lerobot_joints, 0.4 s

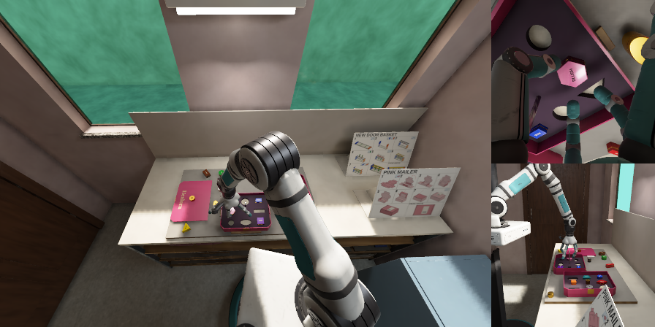R joints -47 44 109 0 27 40, 400 362 77, 0 0 -100, 99 12 0, 56, tips 0 -37 147, 107 -35 134, 21 29 147, -21 29 147, -107 -35 134. Torso joints 738. Base. Camera 19 205 920, 64 13 -76, 20 -98 0
{"j1.pos": -46.8, "j2.pos": 44.1, "j3.pos": 108.7, "j4.pos": -0.3, "j5.pos": 27.0, "j6.pos": 40.0, "grip.pos": 36, "thumb_x.pos": 0.0, "thumb_y.pos": -36.5, "thumb_z.pos": 146.9, "index_x.pos": 106.9, "index_y.pos": -35.0, "index_z.pos": 134.2, "middle_x.pos": 21.3, "middle_y.pos": 29.4, "middle_z.pos": 146.8, "ring_x.pos": -21.0, "ring_y.pos": 28.9, "ring_z.pos": 146.8, "little_x.pos": -107.4, "little_y.pos": -35.1, "little_z.pos": 134.1, "t1.pos": 737.5, "forward.pos": 0.0, "left.pos": 0.0, "turn_left.pos": 0.0}

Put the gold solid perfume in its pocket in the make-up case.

{"j1.pos": -49.4, "j2.pos": 39.8, "j3.pos": 102.9, "j4.pos": 0.0, "j5.pos": 37.1, "j6.pos": 33.5, "grip.pos": 37, "thumb_x.pos": 0.0, "thumb_y.pos": -37.6, "thumb_z.pos": 146.8, "index_x.pos": 112.0, "index_y.pos": -36.3, "index_z.pos": 129.2, "middle_x.pos": 22.5, "middle_y.pos": 30.9, "middle_z.pos": 146.7, "ring_x.pos": -22.1, "ring_y.pos": 30.5, "ring_z.pos": 146.8, "little_x.pos": -112.0, "little_y.pos": -36.3, "little_z.pos": 129.7, "t1.pos": 737.3, "forward.pos": -0.1, "left.pos": 0.0, "turn_left.pos": 0.0}
